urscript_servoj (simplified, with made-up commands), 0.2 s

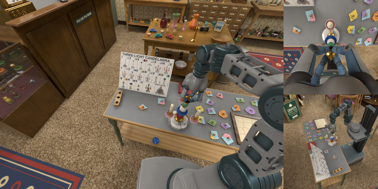R joints 67 -88 10 98 0 72 164, 465 -20 271, 0 0 -100, -79 -61 0, 22, tips 0 -19 158, 19 0 158, 0 22 157, -22 0 158. Torso joints 580. Base. Head 8 50. Camera 15 174 788, 64 9 -77, 14 -99 0
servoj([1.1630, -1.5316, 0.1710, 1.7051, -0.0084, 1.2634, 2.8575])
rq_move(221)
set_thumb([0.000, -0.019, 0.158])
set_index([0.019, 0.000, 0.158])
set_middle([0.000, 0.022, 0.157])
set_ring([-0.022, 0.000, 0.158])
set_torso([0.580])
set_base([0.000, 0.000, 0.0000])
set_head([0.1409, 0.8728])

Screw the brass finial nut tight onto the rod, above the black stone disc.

servoj([1.1628, -1.5278, 0.1726, 1.7099, -0.0094, 1.2567, 2.9051])
rq_move(244)
set_thumb([0.000, -0.008, 0.153])
set_index([0.004, 0.000, 0.150])
set_middle([0.002, 0.006, 0.150])
set_ring([-0.009, 0.000, 0.152])
set_base([0.000, 0.000, 0.0004])
set_head([0.1390, 0.8725])
